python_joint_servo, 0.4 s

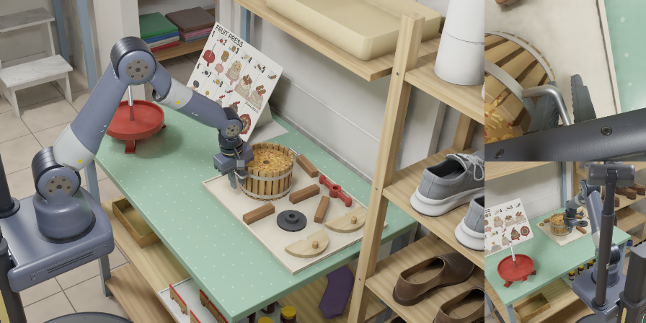R joints 14 43 85 2 44 75, 553 -116 914, 15 -1 -99, -99 0 -15, 17. Torso joints 523. Base. Camera -313 -1351 2093, 47 66 -59, 82 -57 2
arm.servo_j([0.244, 0.748, 1.483, 0.040, 0.760, 1.305])
arm.gripper.move(0.017)
torso.move(0.523)
base.move(0.000, 0.000, 0.000)

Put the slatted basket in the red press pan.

arm.servo_j([0.243, 0.783, 1.474, 0.042, 0.740, 1.305])
